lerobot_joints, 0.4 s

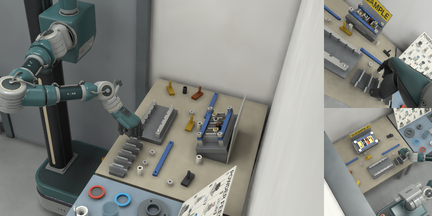R joints 105 83 -119 131 49 -57 61, 445 -269 96, 0 0 -100, 100 0 0, 38, tips 15 10 125, 15 81 125, 6 44 74, -10 40 66, -21 39 60. Torso joints 632. Base. Camera 909 -1338 1170, -24 74 -63, 94 34 5
{"j1.pos": 104.9, "j2.pos": 83.4, "j3.pos": -118.6, "j4.pos": 131.4, "j5.pos": 49.3, "j6.pos": -56.7, "j7.pos": 61.1, "grip.pos": 39, "thumb_x.pos": 15.1, "thumb_y.pos": 9.6, "thumb_z.pos": 124.7, "index_x.pos": 15.5, "index_y.pos": 80.5, "index_z.pos": 125.2, "middle_x.pos": 6.2, "middle_y.pos": 43.8, "middle_z.pos": 74.4, "ring_x.pos": -10.2, "ring_y.pos": 40.0, "ring_z.pos": 66.1, "little_x.pos": -21.5, "little_y.pos": 39.1, "little_z.pos": 60.1, "t1.pos": 632.4, "forward.pos": 0.0, "left.pos": 0.0, "turn_left.pos": 0.0}

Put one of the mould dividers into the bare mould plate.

{"j1.pos": 100.8, "j2.pos": 82.6, "j3.pos": -120.2, "j4.pos": 130.1, "j5.pos": 43.5, "j6.pos": -53.3, "j7.pos": 64.6, "grip.pos": 37, "thumb_x.pos": 15.1, "thumb_y.pos": 12.0, "thumb_z.pos": 124.7, "index_x.pos": 15.2, "index_y.pos": 81.3, "index_z.pos": 125.4, "middle_x.pos": 6.2, "middle_y.pos": 44.2, "middle_z.pos": 74.5, "ring_x.pos": -10.7, "ring_y.pos": 40.1, "ring_z.pos": 65.9, "little_x.pos": -21.2, "little_y.pos": 39.0, "little_z.pos": 60.3, "t1.pos": 632.5, "forward.pos": 0.0, "left.pos": -0.1, "turn_left.pos": 0.0}
